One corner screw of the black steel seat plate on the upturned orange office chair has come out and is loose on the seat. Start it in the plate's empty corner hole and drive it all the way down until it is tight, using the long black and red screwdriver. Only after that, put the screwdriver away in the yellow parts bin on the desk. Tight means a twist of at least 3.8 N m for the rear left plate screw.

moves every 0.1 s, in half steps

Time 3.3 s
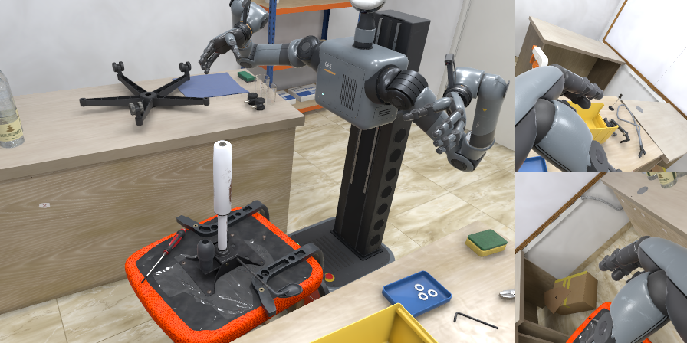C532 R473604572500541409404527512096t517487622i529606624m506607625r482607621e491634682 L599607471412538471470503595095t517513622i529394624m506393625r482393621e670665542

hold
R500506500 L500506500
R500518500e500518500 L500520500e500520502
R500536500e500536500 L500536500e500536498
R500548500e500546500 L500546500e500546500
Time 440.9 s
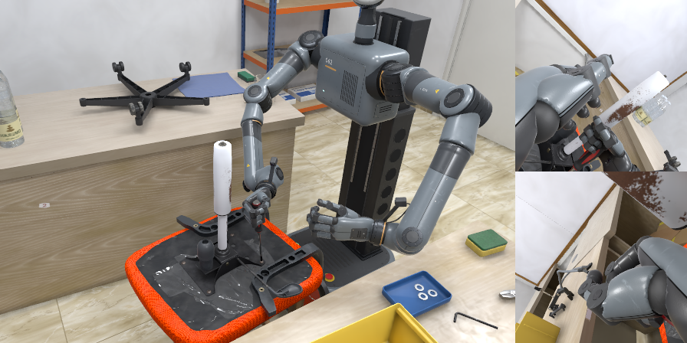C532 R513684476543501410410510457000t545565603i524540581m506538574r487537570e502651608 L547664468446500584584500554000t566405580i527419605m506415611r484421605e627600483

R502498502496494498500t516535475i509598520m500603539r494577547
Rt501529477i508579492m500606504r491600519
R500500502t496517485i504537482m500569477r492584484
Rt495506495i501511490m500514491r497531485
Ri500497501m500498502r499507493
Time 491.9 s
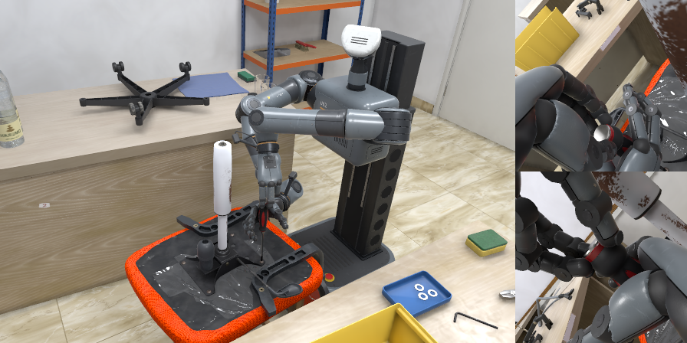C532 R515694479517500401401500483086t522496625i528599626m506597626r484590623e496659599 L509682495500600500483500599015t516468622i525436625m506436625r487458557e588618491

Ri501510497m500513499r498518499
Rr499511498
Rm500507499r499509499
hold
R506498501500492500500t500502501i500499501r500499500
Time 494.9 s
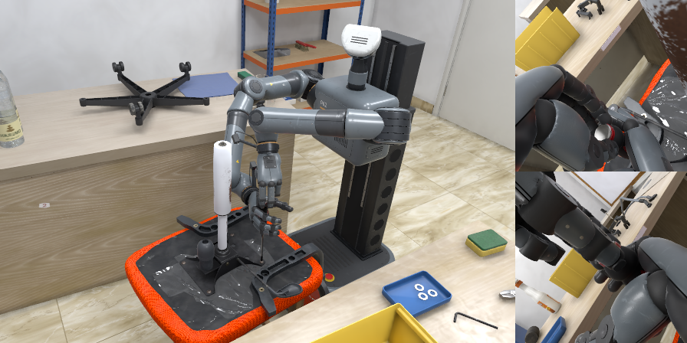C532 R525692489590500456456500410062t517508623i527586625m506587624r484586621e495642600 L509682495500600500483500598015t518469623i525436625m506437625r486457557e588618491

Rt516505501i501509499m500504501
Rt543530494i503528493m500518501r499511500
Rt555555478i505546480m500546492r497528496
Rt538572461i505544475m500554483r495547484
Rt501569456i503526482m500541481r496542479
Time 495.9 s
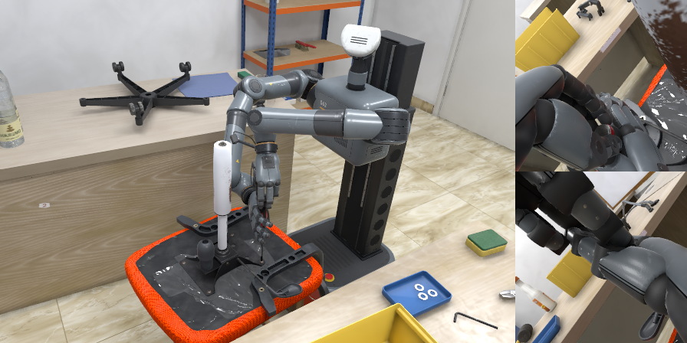C532 R525692489589504455455496411018t582575589i529600618m506619623r480628611e494641601 L508681494500600499482501598014t523466622i525436625m506436625r486457557e587618491

Rt461494514i494423454m500404460r509399477
Rt459491510i498463453m500442444r506426442
Rm500484461
R500502500i500499491 L496504498t498466483
Rt497497501i500500493m500500495r500501491
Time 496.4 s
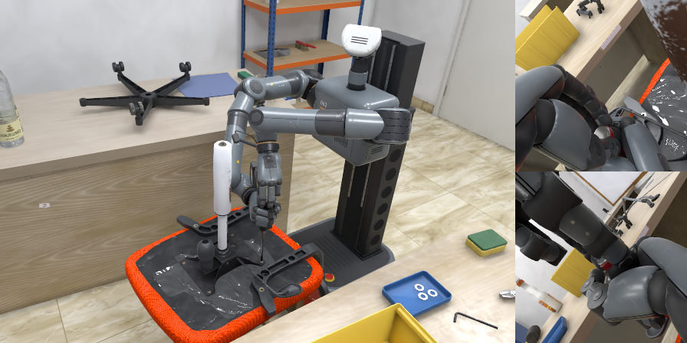C532 R525691489590500456456499410000t539565602i524541571m506539573r487536566e495642600 L509681495500600500482500598014t521468623i525437624m506437625r486457557e588618491

R500502502t498499501i500500493m500500494r500502491 L498504498
R500502498t498500500i500500492m500500493
R501502494t498501499i500501492m500501493r500503491
Ri500501492m500501492
Ri500502491m500502492r499504491 Lt497465483i498521491
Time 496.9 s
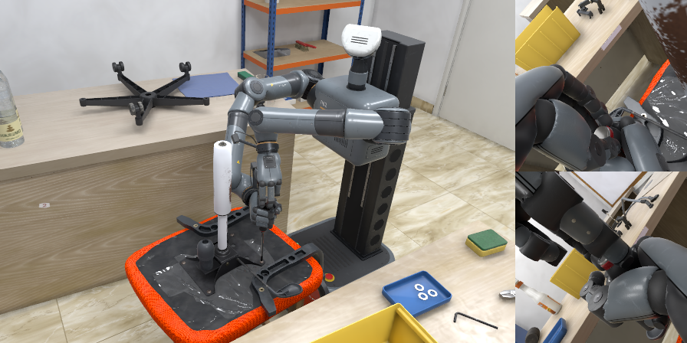C532 R525691488590500455455499410000t538563603i524540569m506537570r487535563e495642600 L509681495500600500482500598014t521468623i525438624m506437625r486457557e587618491

Ri500502491m500502491
Ri500502490m500503491r499505491
R500502498502500500500m500504491r499505491
R497502494502514498500i501503490m500504491r499506491 L500504500500506500500t496465483
R495502489500528498500i501504490m500505490r499507491 L500504500500510500500
R491504489500534500500r499507491 L500504502500512500500
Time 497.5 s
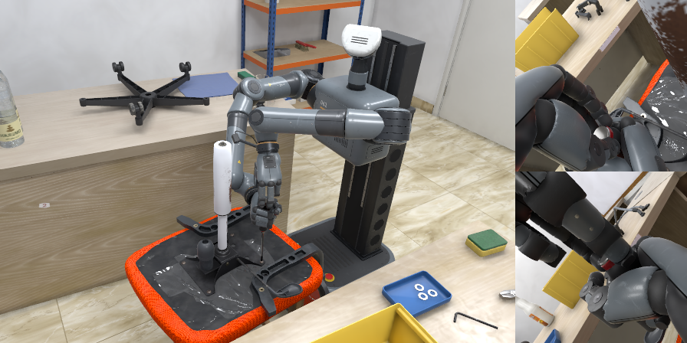C532 R525691486584499445445499416000t538562603i524539567m506537568r487534561e493644602 L509681495500600500484500599014t520468623i525438624m506437625r486457557e588618491

R489504491502536498500i501505490m500506491r499508491 L500504500500512500500
R489504491502538498500m500507492r499509492 L500504498500512500500t495466483
R487506490502538498500m500508492e488550521 L500504498502512500500
R485506490504540498500r499510493 L498504500502514500500
R483506490504544498500 L498504500500514500500
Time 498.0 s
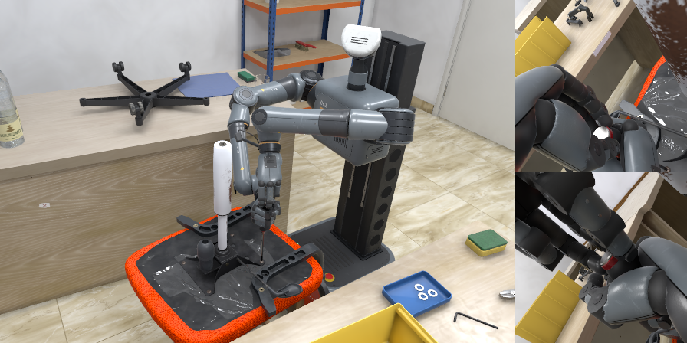C532 R522691482564499423423499436000t538561604i524538565m506535564r487534559e489655608 L509681495501600500493500600013t520468623i525439624m506437625r486457557e590618490

R481506492502546498500t499503498r499510494 L498504500500512502500
R481508494502544498500i501507494 L500504500500512502500
R486508496504532498500t499503499i501507494m500510496
Rm500511497r499510497 Lt494466483i499519492
Rt499503499i501508495m500512498r499510498
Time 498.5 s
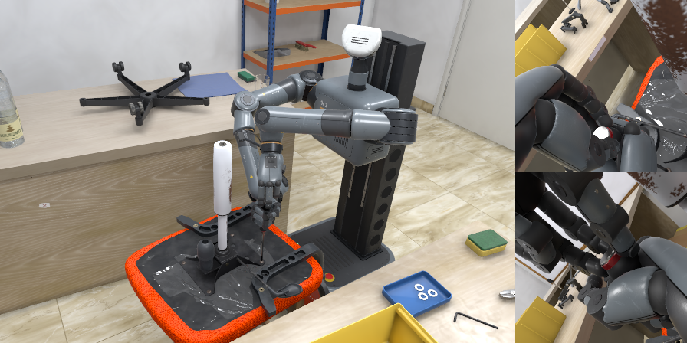C532 R520691480547500412412498453000t539559605i524537563m506534561r487534557e490658607 L509681495500600499498501600013t520468623i525439624m506437625r486457557e591618490

Ri501509495
R490506501502518496500m500512499r499510498 L498504500502506500500
R486506498500528498500i501509496m500512499 L498504500502510500500t493466483
R482506498500536498500m500512500 L500504500502514500500
R484508498502532496500i501509497m500513500 L500504500502514500500
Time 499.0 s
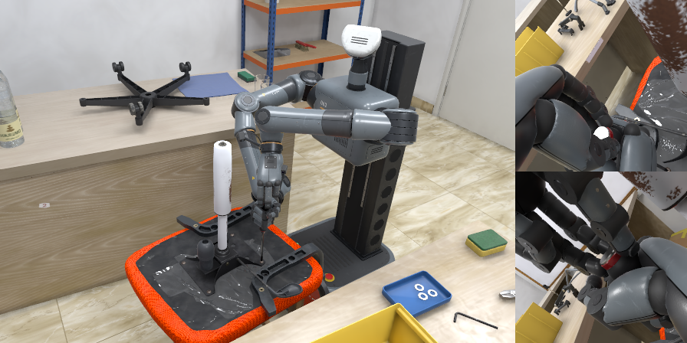C532 R519691480542499409409498458000t539559605i524537563m506534562r487534557e491659606 L509681495501600500500500600013t520468623i525439624m506436625r486457557e592618490

Rm500513501
Ri501510498 Lt491466483
Rm500514502r499510499
R488506501500524496500
R484506500500532496500i501510499m500514503 L500504502500510502500
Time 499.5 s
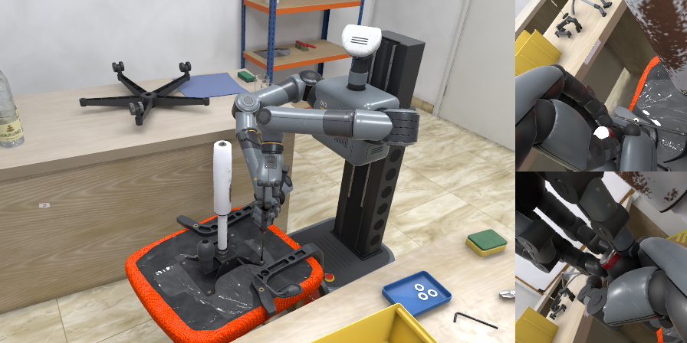C532 R519691479538500408408499462000t539559605i524537563m506534562r487535557e491659605 L509681495501600500504500600013t520468623i525439624m506437625r486457557e592618490

R482508498500538496500r499510499 L500504502500516502500
R484508500500534496500i501511500m500515504 L500504500502514500500
R486508500r499511500
R486508500500526496500i501511500m500515505
Ri501511500r499511500
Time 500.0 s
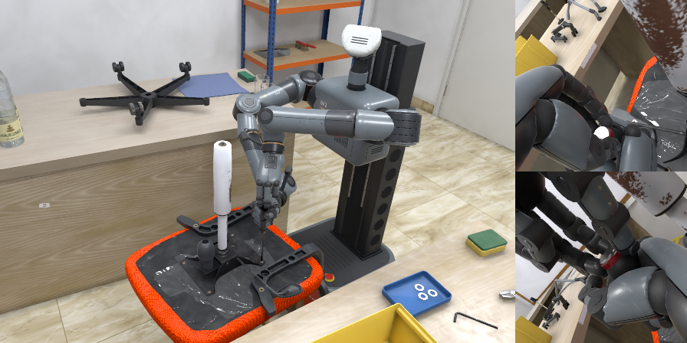C532 R518691479533501405405498467000t538559605i524538565m506534562r487535558e492660604 L509681495501600499508501600013t521468623i525439624m506436625r486457557e593618489

Rt499503498m500516506
R484506498498530496500r499511501 L500506500502510502500
R482506498498534496500t499503498m500516506 L500506500502514502500
Rm500517505 L500506500502512500500
R486506500498526498500
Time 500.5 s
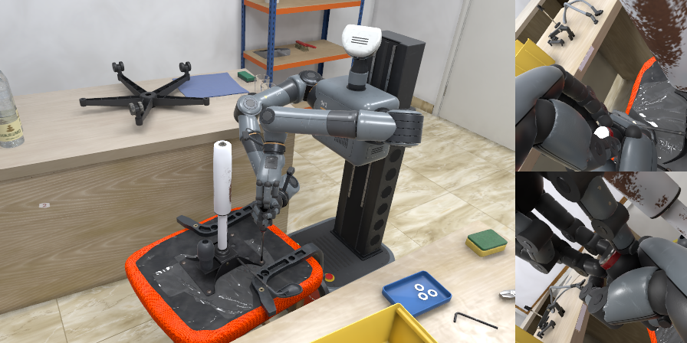C532 R517691479526500404404499474000t538561604i524540567m506540571r487536561e493661603 L509681494500600499511501599013t522467623i525439624m506436625r486457557e594618489

Rt499503498i501510498m500513499r499511500
Rt499503498i501509497m500512496r499510498
R488506501500514496500i501509496m500510497
R492506501500502496500m500510496 L502506502502500500500
R496506502500490498500i501508495r499508494 L500506504502494500500
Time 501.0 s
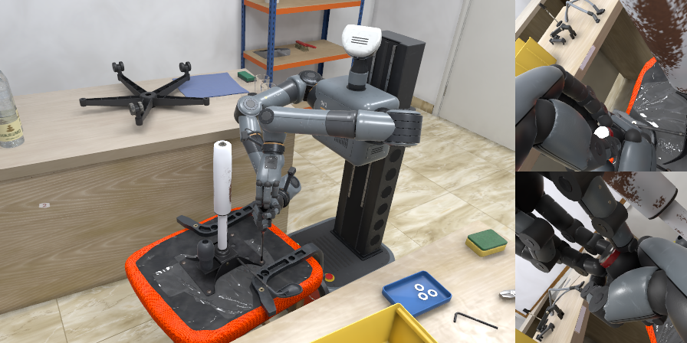C532 R517691479527500404404499473000t537563603i525542568m506542571r487539565e493661603 L509681494500600499508501600013t521467623i525439624m506436625r486457557e594618489

R498506504500484498500m500509495r499507493 L500506504502492500500
R500504504500480498500i501507494 L502506504502490500500i499518492m500524486
R502504504500476498500m500508493r499506491 L502506502502488500500
R502504504500476498500m500507493 L502506502502490500500
R498504502500484498500i501506492m500506492r499505490 L502504502502496500500
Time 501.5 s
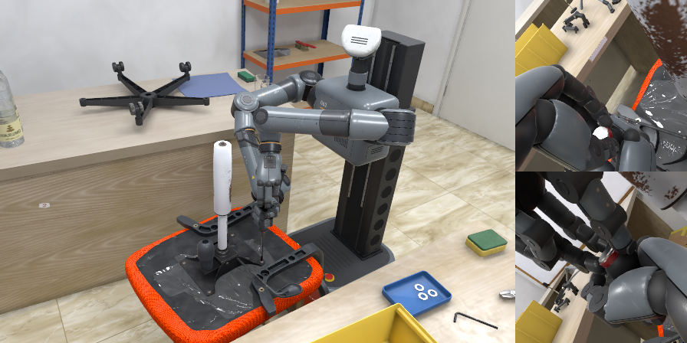C532 R520691481544500410410499456000t537563603i525543569m506543573r487539566e490659607 L509681494500600499496501600013t519467622i525439624m506436625r486457557e590618490

Rm500506491r499505489
Ri501505491m500505490
Rr499505489
Ri500500497m500500496r500499496
Rt499496505i499496509m500498499r500499497
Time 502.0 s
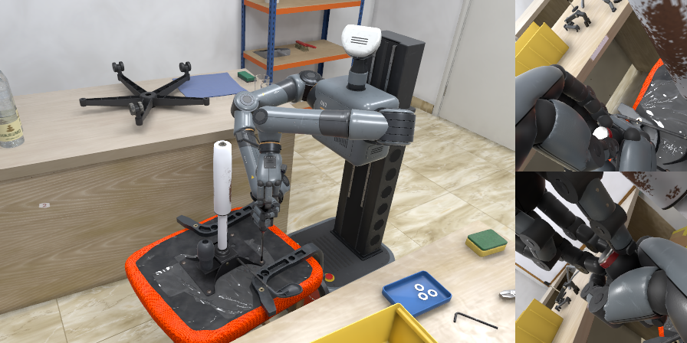C532 R520691480544500410410499456000t537562603i524541570m506541573r487537566e490659607 L509681494500600499495501600013t519467622i525439624m506435625r486457557e590618490

Rt496476518i499503536m500501518r501496509
Rt490455522i501532554m500521542r500509537
R496504502500496498500t483440513i504560547m500551548r497546555 Li499516493
Rt483451503i505557523m500565533r495570543
R500500500t488468497i503534501r495561518 L500504502
